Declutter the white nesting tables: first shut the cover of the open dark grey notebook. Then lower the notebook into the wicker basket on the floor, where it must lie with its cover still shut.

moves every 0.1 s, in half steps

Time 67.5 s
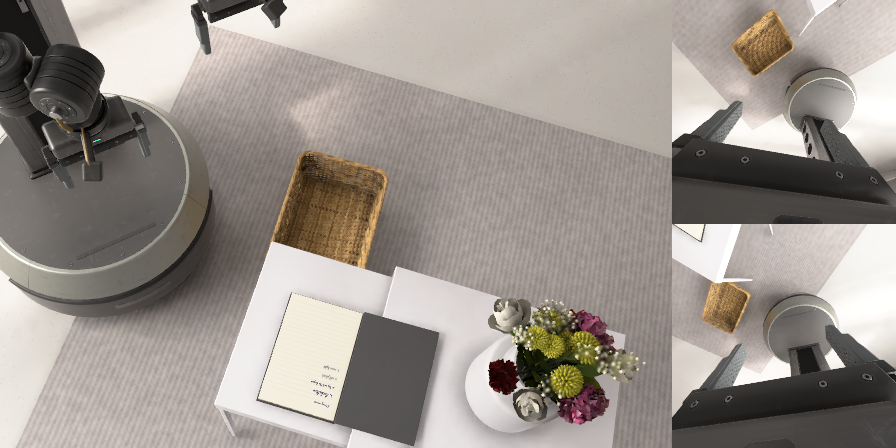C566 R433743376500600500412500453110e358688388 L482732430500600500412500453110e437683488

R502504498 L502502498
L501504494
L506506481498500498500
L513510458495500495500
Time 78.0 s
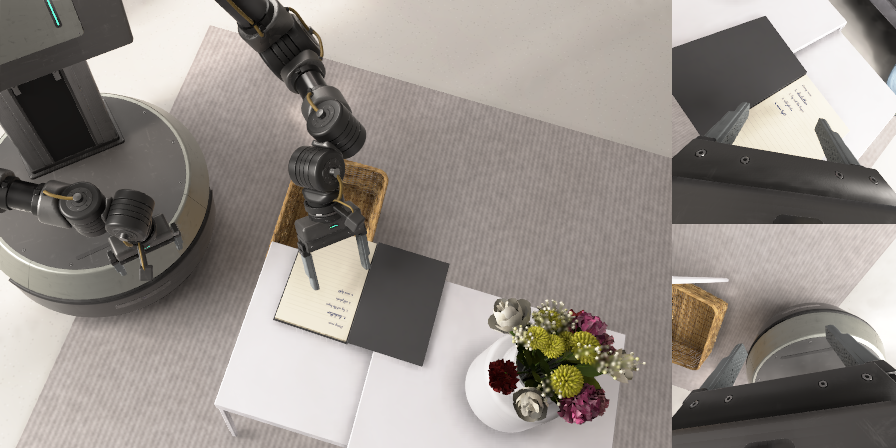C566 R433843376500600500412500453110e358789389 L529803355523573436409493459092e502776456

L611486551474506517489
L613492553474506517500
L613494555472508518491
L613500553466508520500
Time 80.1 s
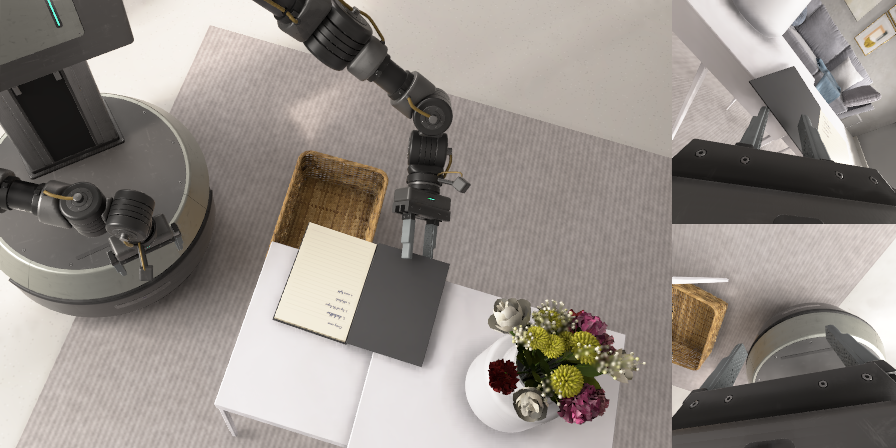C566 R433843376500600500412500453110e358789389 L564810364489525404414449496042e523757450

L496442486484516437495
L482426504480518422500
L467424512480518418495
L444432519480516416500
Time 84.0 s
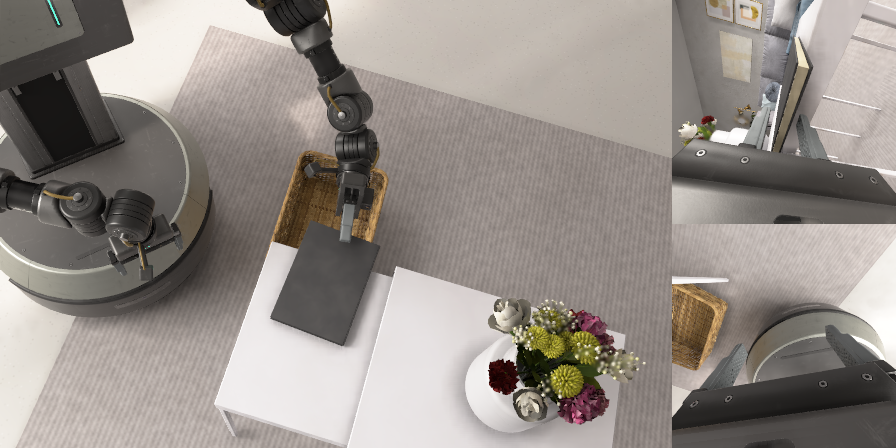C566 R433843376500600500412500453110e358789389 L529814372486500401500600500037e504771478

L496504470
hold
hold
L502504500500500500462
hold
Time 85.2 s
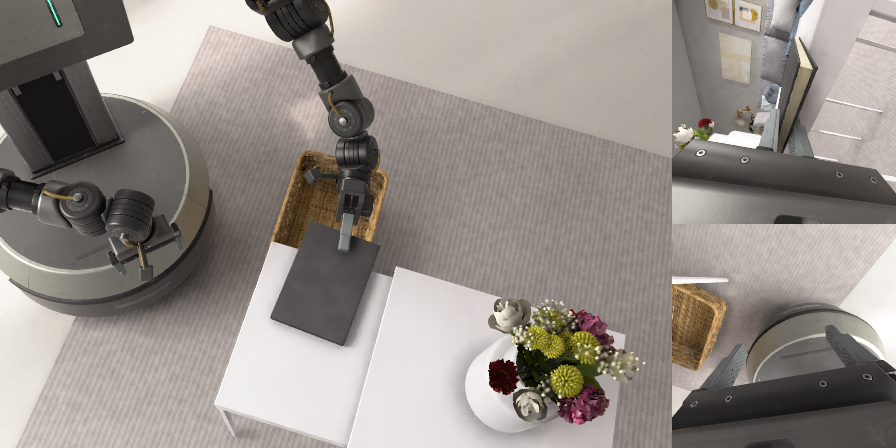C566 R433843376500600500412500453110e358789389 L529814369485500401500600500013e505771475

hold
L500502498
hold
hold
L502502500
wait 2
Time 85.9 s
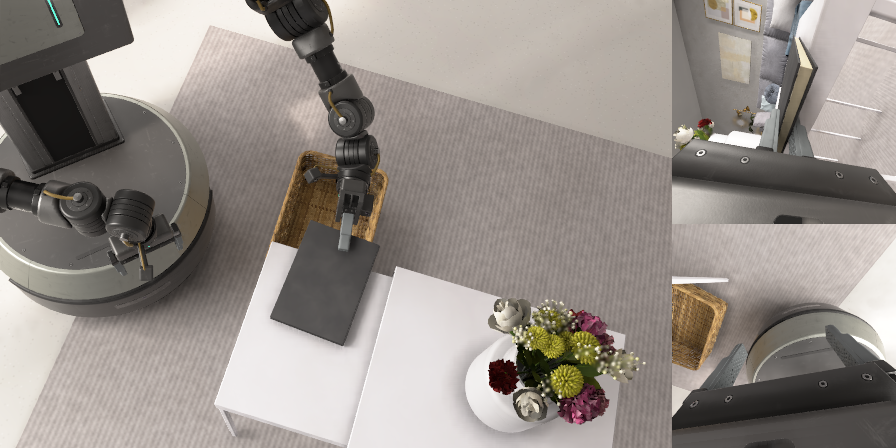C566 R433843376500600500412500453110e358789389 L529814370485500401500600500013e505771476

L505476505500498500500
L510452517
L520442550502498500500
L531456585506498499500
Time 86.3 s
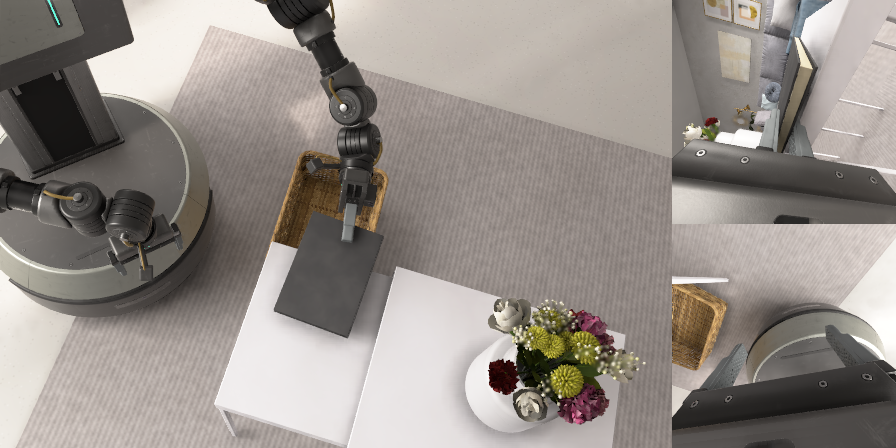C566 R433843376500600500412500453110e358789389 L530807373486502401501600502013e506768483

L540476616510498497500e503440606
L544492626513498494500e500436599
L534524629519498494500e499438587
L523554624525498493500
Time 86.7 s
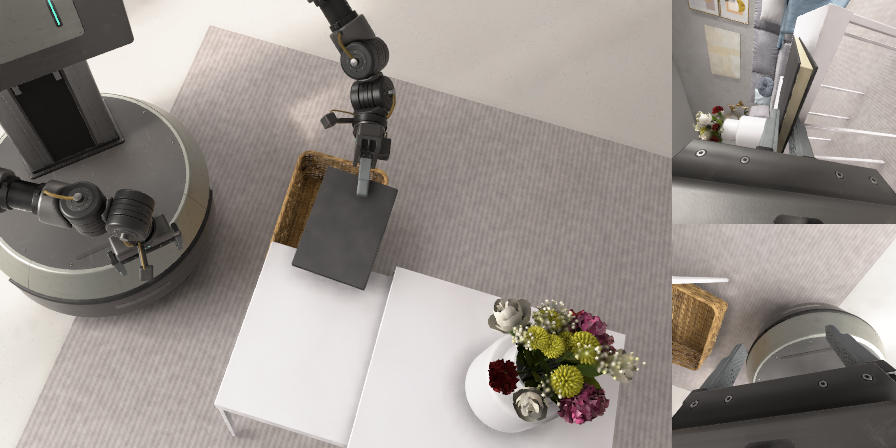C566 R433843376500600500412500453110e358788389 L538805397488512402504599512014e507756500

L505590608529496490500
L493614594535496490500
L479642579545494488500
L474636566539496487500
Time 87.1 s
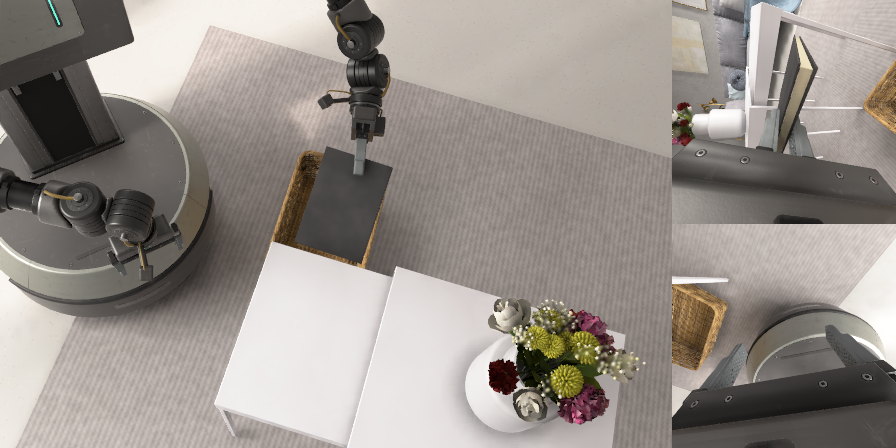C566 R433843376500600500412500453110e358789389 L537824416492535407511593534014e506751506

L467638558535496490500
L470630554533496490500
L475610543529496492500
L482582532521498493500
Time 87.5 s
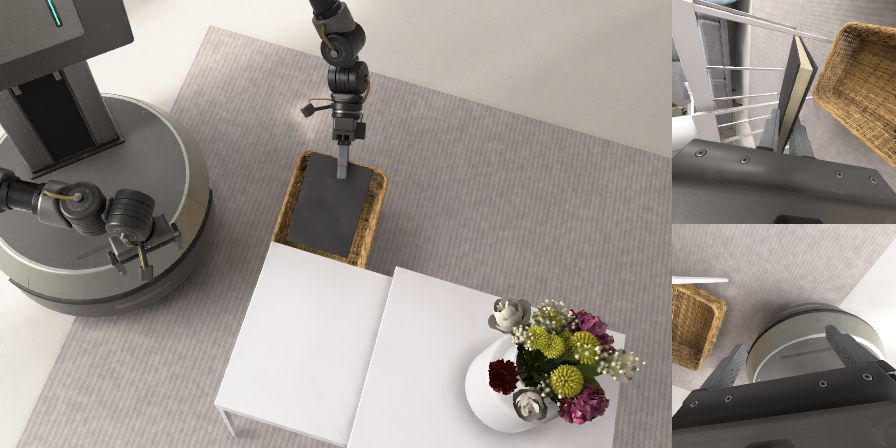C566 R433843376500600500412500453110e358789389 L531849427498556417516582555014e502757504

L490544517512498497500
hold
L500502500
hold
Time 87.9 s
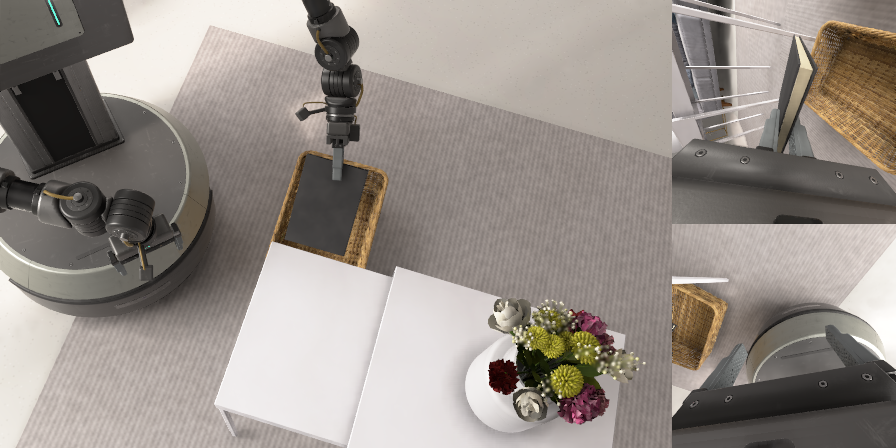C566 R433843376500600500412500453110e358789389 L530854429500561420517578560013e501758504

hold
R502506498 L502504498
R502516498e492516499 L502514498e495508511
R502528498e492530499 L500528498e496522513
R500544498e490544499 L500542500e494536513
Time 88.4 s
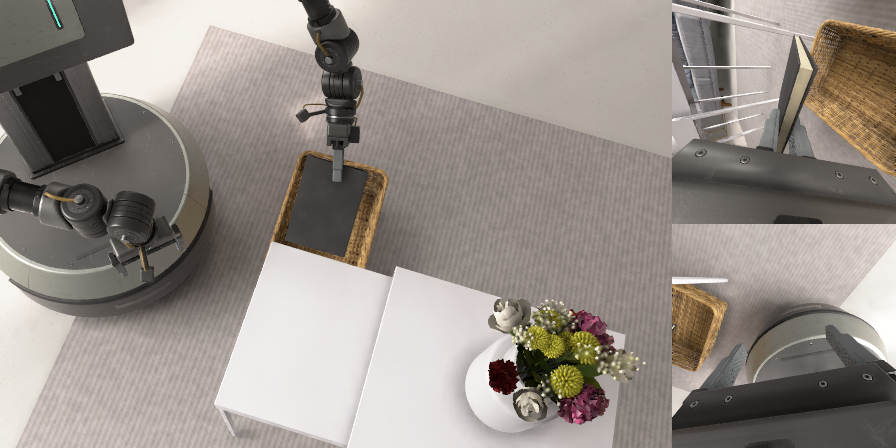C566 R433846376500600500412500453110e358791389 L530857429500561420517578560014e501761503

R500554500e490548499 L500552500e495544507
R500562500e490550499 L500560500e494550501
R500556498e492548499 L500556498e495546505
R502552498e492548499 L500552500e495544509
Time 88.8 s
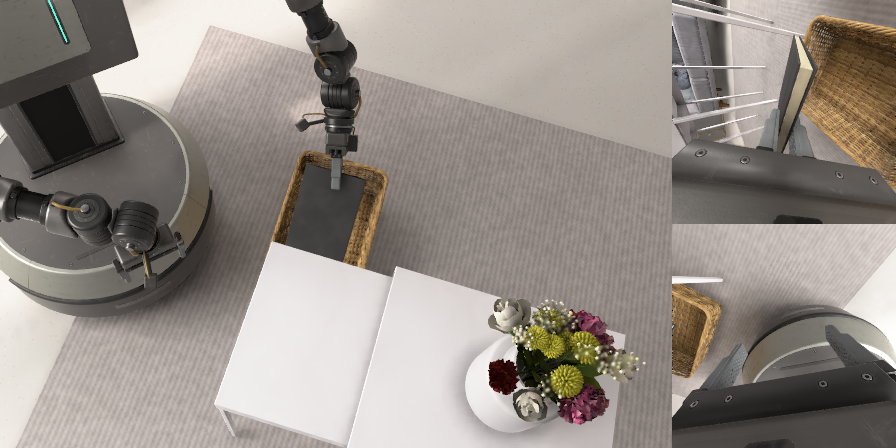C566 R433856376500600500412500453110e358800389 L530867429499560420517579560014e501771502

R502548498e492548499 L500548500e495542511
R502546500e492548499 L500544500e496538513
R500546498e492548499 L500544500e497538512
R500546498e492548499 L500544498e497538512
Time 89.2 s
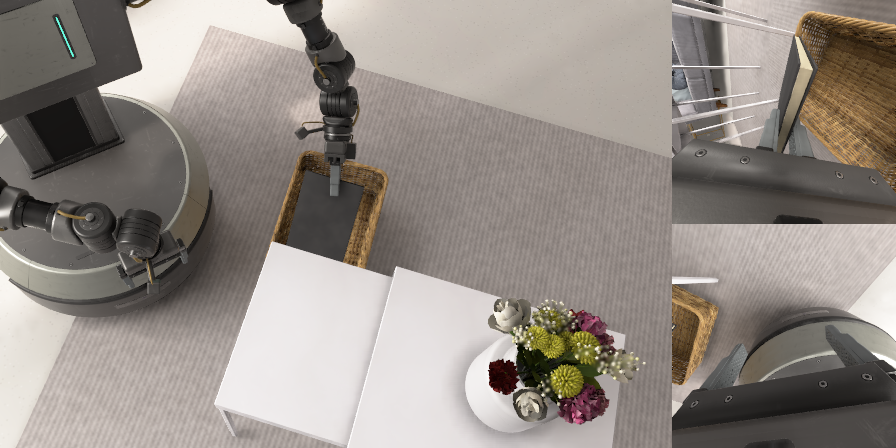C566 R433865376500600500412500453110e358808389 L530876429500561420517579560014e501779503

R500550498e492548499 L500548500e497542508
R502548500e492548499 L500546500e495540511
R502548500e492548499 L500548500e497542508
R502548500e492548499 L500548498e497542508
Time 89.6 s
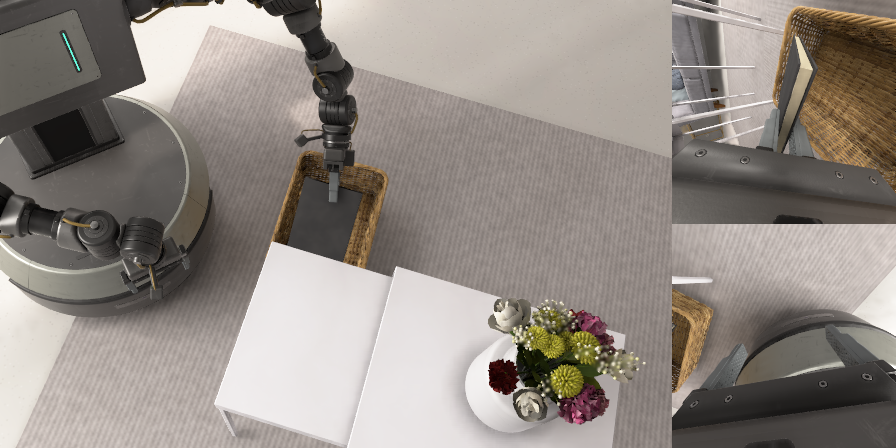C566 R433874376500600500412500453110e358817389 L530885429499561420517579560014e501788503

R500546498e492548499 L502544500e497540510
R500538498e492548499 L500536500e498534518
R500524498e492536499 L500524500e498522518
Le498508514
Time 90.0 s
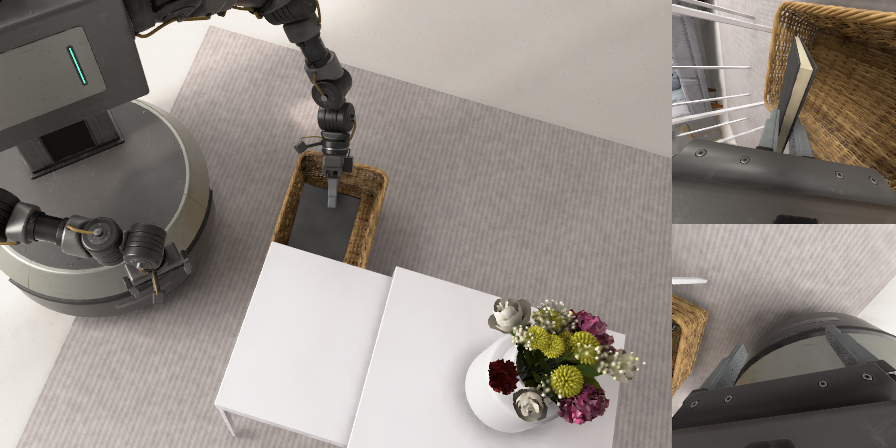C566 R433880376500600500412500453110e357826389 L530892429499561421516578560014e501796504

hold
hold
hold
hold
L499530494498502502500
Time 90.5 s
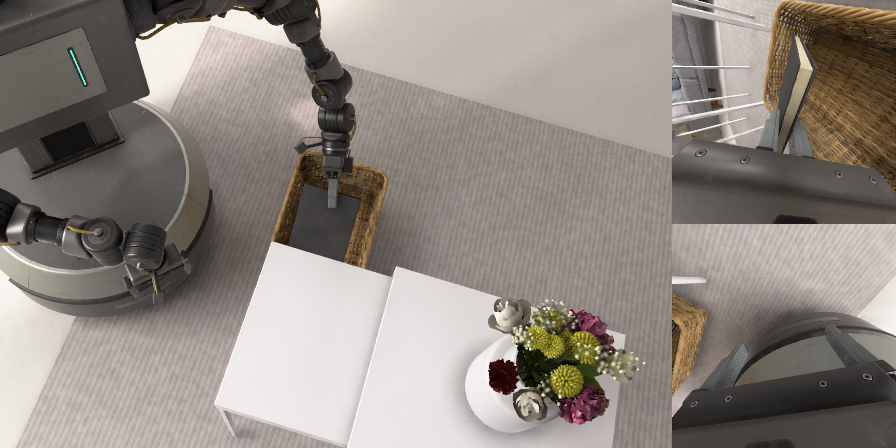C566 R433880376500600500412500453110e357826389 L530892429499561420517579560014e501796504

L497558490
L494582487
L495584489
L497574490498502500500
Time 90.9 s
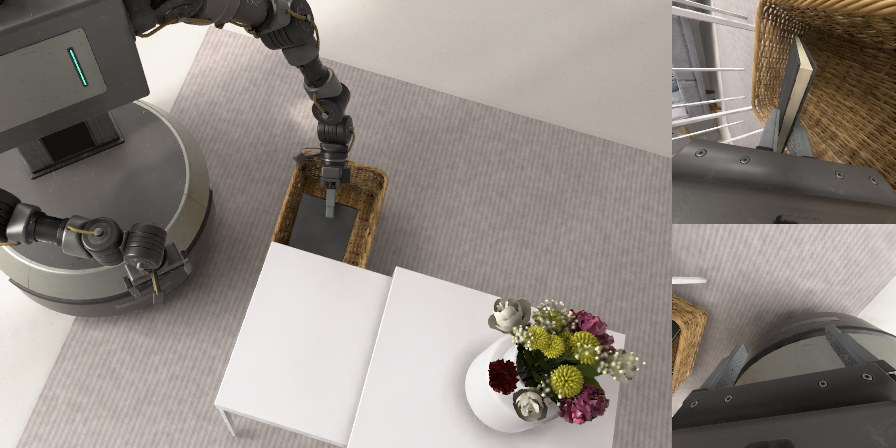C566 R433880376500600500412500453110e357826389 L529904427498560420516579559014e500805492

L499556492
L500532496500500500500
hold
L502504502
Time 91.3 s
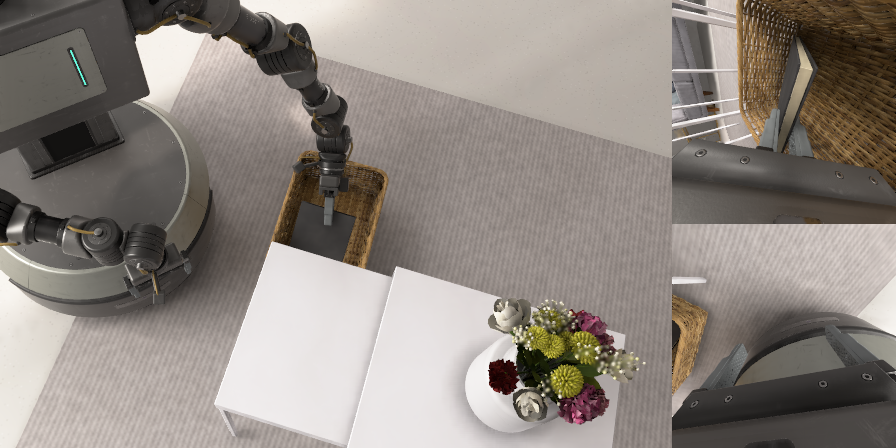C566 R433880376500600500412500453110e357826389 L529912426498560420517579559013e499810482

hold
hold
L500502498500500500513
L500500496500500500537
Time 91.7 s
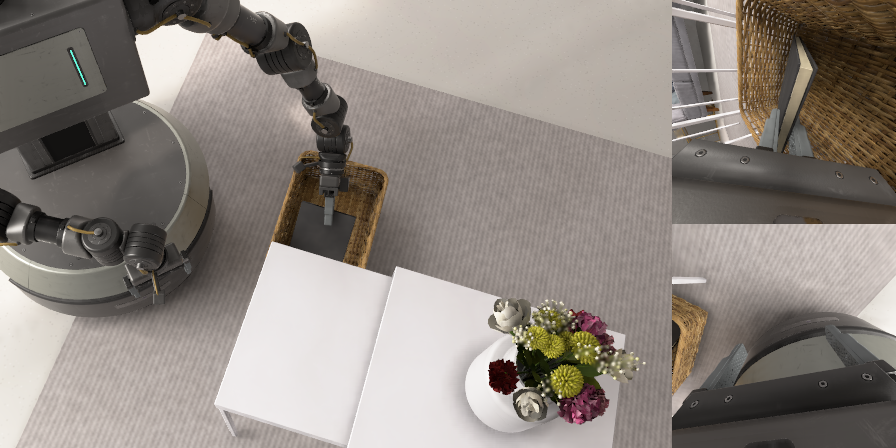C566 R433880376500600500412500453110e357826389 L529911426498560420517579559019e499810482

L501496496
L502498498502500500540
L502512500510500497534
L503530506518500496538
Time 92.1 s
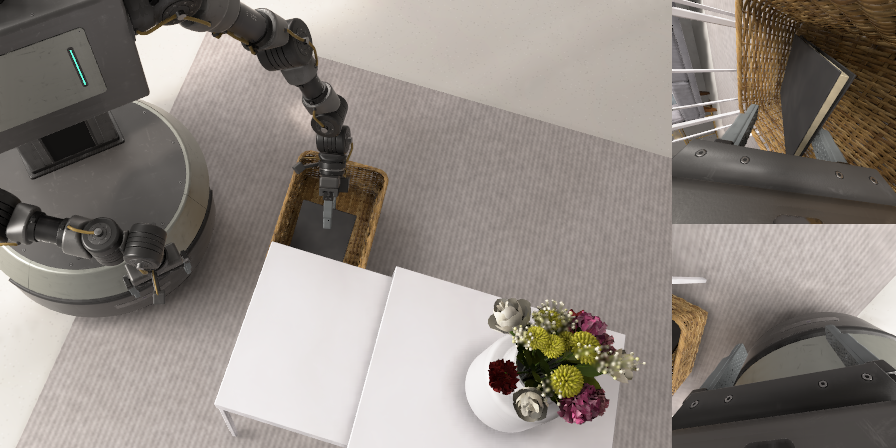C566 R433880376500600500412500453110e357826389 L529912425499563422518576562076e499809484

L503548512527500493500
L504558516531500492516
L504562516531500492500
L506560513529500492500
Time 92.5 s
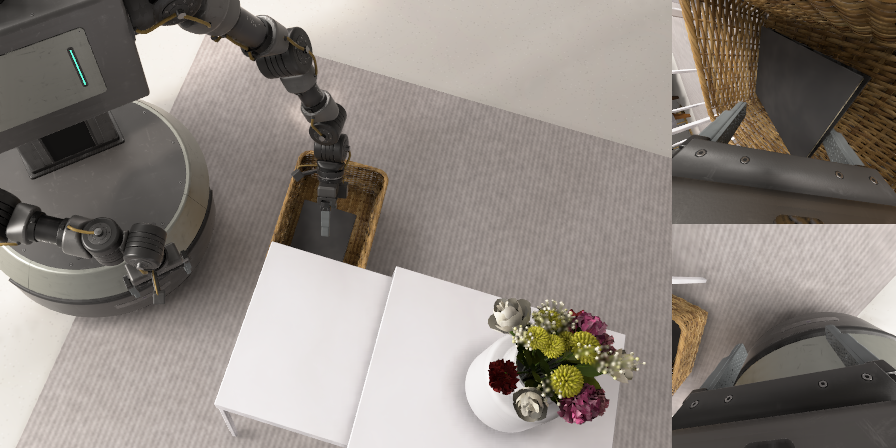C566 R433880376500600500412500453110e357826389 L530922428502577436522562575100e499811480

L504558514529500492500
L503554512527500493500
L506544517527500493500
L509526521527500493500
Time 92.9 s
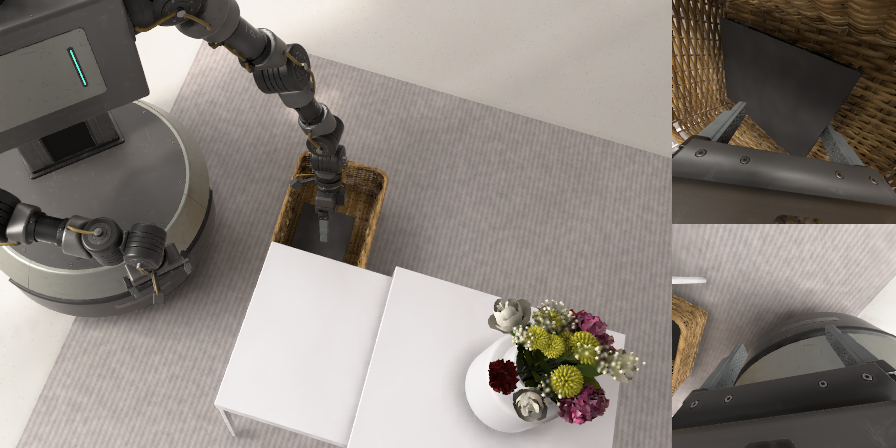C566 R433881376500600500412500453110e357826389 L530930431506587451524547585100e498814471

L509498525525500493500
L509470521519500494500
L506438517512500497500
L506410513e528430609
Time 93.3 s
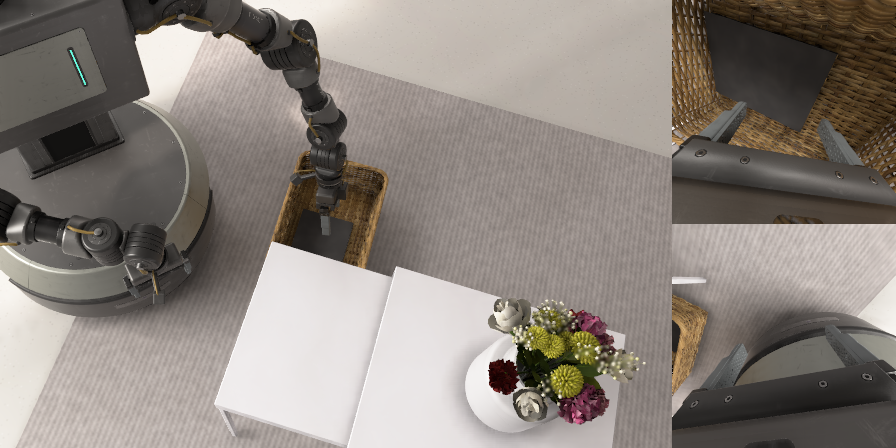C566 R433881376500600500412500453110e357826389 L532922435510592461526535590099e502808483

L503390512e533414609
L503378512
L505376511
L503382510
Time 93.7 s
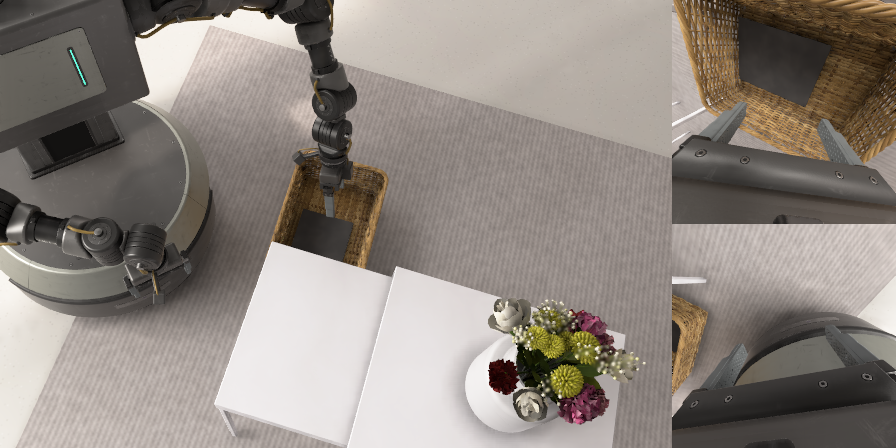C566 R433881376500600500412500453110e357826389 L533899438510592461526535590099e509791500

L501402508
L500428504
L502462502
hold
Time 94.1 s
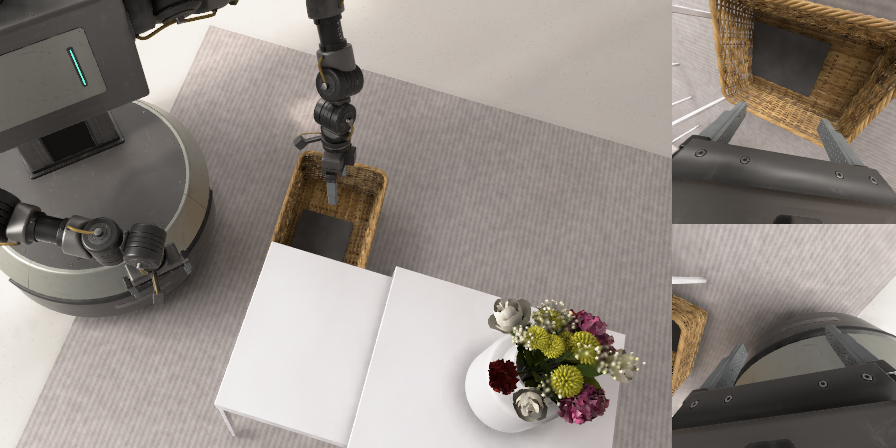C566 R433881376500600500412500453110e357826389 L533886439510592461526536590099e516777506

L500502500
hold
hold
hold
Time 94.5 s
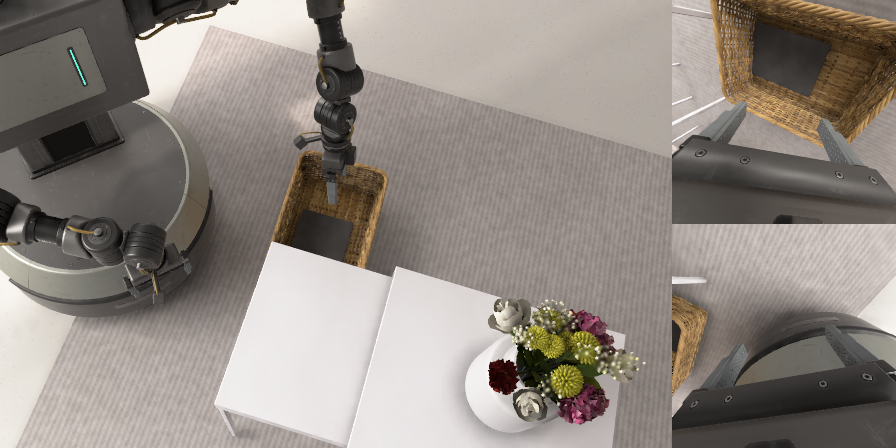C566 R433880376500600500412500453110e357826389 L533886439509591461526536590099e516777506

hold
hold
hold
hold
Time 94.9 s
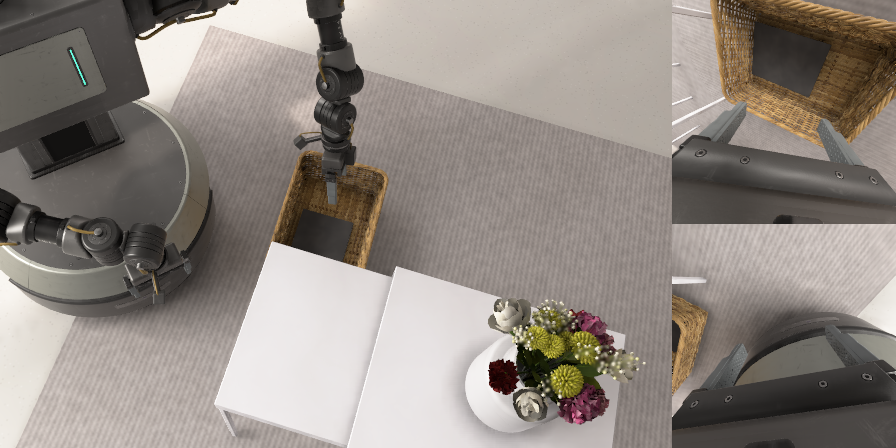C566 R433880376500600500412500453110e357826389 L533886439509591461526536590099e516777506

done
